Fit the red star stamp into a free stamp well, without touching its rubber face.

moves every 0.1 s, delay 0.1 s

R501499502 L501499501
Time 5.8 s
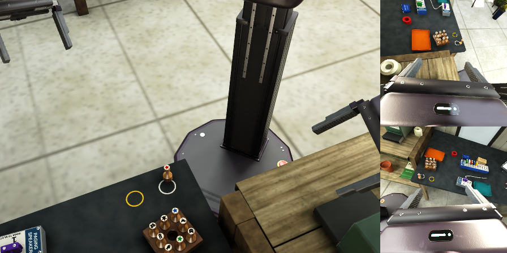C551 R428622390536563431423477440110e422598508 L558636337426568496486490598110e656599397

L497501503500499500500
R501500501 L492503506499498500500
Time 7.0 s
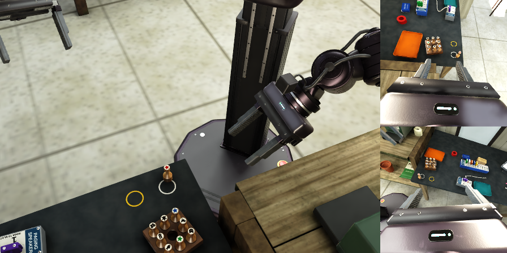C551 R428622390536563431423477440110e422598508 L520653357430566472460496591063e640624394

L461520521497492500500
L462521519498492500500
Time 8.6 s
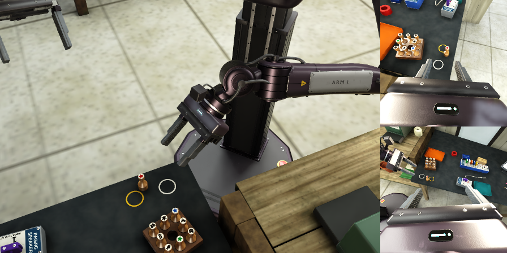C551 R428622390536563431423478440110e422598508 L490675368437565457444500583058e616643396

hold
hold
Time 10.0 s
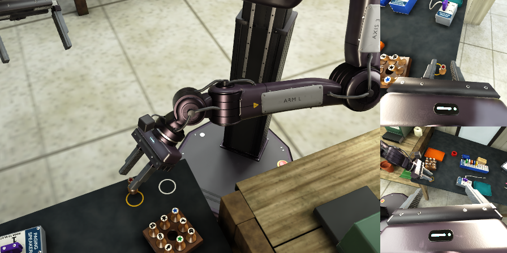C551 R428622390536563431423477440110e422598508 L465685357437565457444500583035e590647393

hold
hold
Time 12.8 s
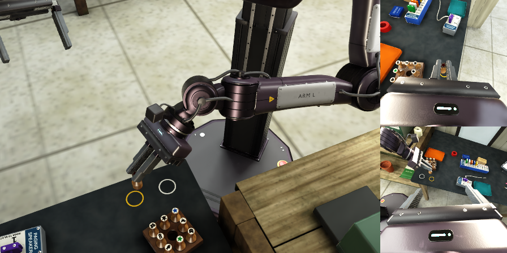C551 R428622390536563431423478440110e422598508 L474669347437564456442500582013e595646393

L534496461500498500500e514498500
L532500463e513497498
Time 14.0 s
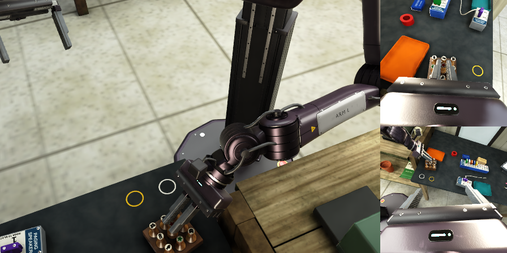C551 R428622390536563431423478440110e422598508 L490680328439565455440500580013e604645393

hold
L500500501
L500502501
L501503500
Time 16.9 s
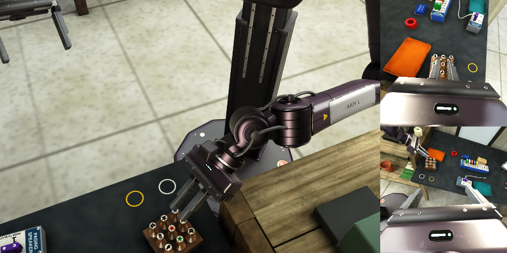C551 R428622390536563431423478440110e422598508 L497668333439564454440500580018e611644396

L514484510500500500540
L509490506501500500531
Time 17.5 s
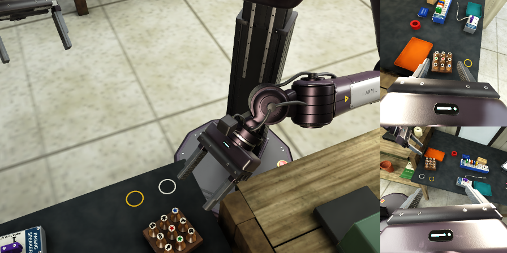C551 R428622390536563431423478440110e422598508 L502662337439565454440500580070e614644397

hold
hold
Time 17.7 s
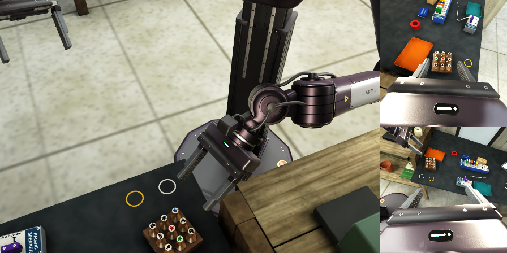C551 R428622390536563431423477440110e422598508 L502662337439565454440500580070e614644397

L501499500
hold
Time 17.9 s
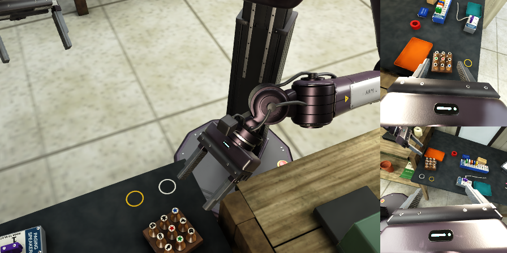C551 R428622390536563431423477440110e422598508 L502662337439565454440500580070e614644397

hold
hold
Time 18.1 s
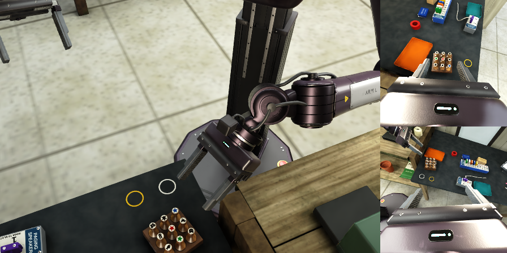C551 R428622390536563431423478440110e422598508 L502662337439565454440500580070e614644397

done
